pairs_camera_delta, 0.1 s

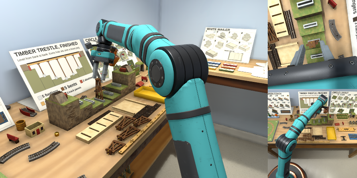R -167 -58 951, -18 98 8, -85 -20 50, 43. Base. Camera 445, -1 -92 -38

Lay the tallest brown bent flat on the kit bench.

position x=+0 y=+7 z=+2 rotation rx=+0.2 ry=+0.1 rz=+0.0 | base forward=+0 left=+0 turn_left=+0.0
